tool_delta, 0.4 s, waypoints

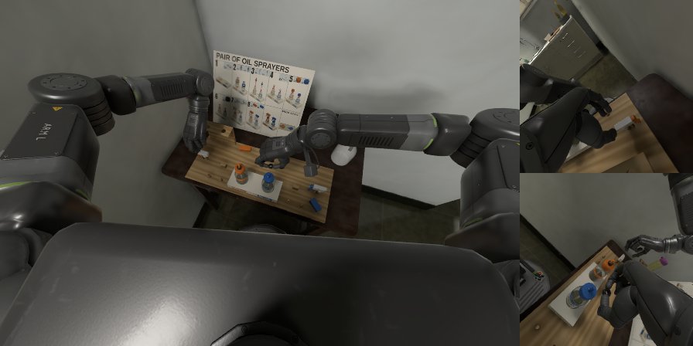R 35 516 274, -3 100 1, -99 -3 12, 5, tips 18 33 106, 18 60 108, 6 44 66, -10 42 58, -22 41 53. L -237 556 398, 0 100 0, 33 0 94, 32, tips 15 -23 124, 23 -70 125, 6 -70 125, -10 -40 66, -21 -39 59. Base. Head 4 64. Camera 1427, 0 90 44, 100 0 0

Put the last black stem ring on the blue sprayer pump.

R522503501499500509495t500503499i501495498m500501499r500500500l500500500 L500500500500500500501t500500500i500500500m500499500r500500500l500500500
